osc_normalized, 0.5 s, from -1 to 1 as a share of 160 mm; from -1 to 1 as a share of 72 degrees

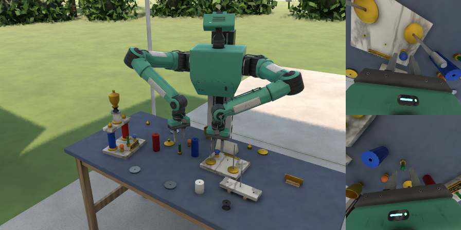R 572 -97 95, 0 0 -100, 71 -70 0, 34. L 574 110 67, 0 0 -100, -6 -100 0, 34. Base. Camera 1886 343 869, -86 -31 -42, -33 95 -3

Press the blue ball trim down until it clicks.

[0.000, 0.000, 0.000, 0.000, 0.000, 0.000, 0.38, 0.002, 0.002, 0.093, 0.000, 0.000, 0.000, 0.38, 0.000, 0.000, 0.000]
